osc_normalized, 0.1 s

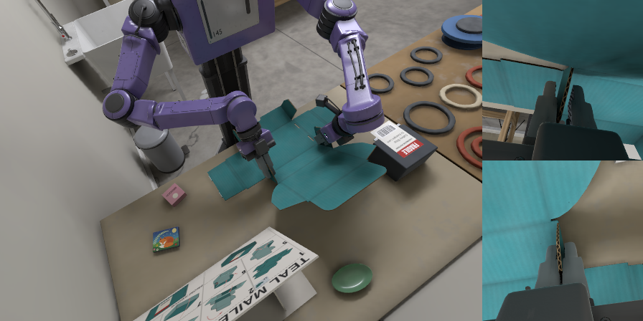R 574 -137 52, 57 5 -82, 9 -100 0, 7. L 551 72 47, -47 -4 -88, 9 -100 0, 16. Base. Camera 890 -285 653, -55 13 -83, 44 88 -15

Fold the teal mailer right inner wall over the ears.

[0.000, 0.000, 0.000, 0.000, 0.000, 0.000, 1.00, 0.000, 0.000, 0.000, 0.000, 0.000, 0.000, 1.00, 0.000, 0.000, 0.000]
